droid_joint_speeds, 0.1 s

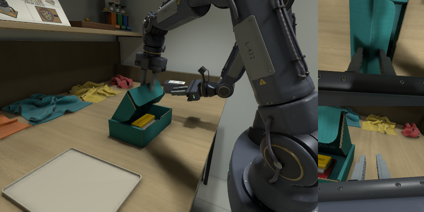R joints -62 43 -53 143 11 -60 -7, 477 -141 137, 97 2 -24, 10 -95 29, 20. L joints -35 38 -8 74 -18 71 -56, 526 24 188, 15 1 -99, -99 -2 -15, 31. Torso joints 452. Base. Camera 173 576 363, 44 -82 -36, -87 -49 4

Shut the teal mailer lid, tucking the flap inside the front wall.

[0.09, -0.27, -0.74, 0.00, -1.10, 0.34, -0.66, 0.82, -0.31, -0.33, -0.19, 0.97, -0.43, -1.02, 0.52, 0.73, 0.025, 0.000, 0.000, 0.00]
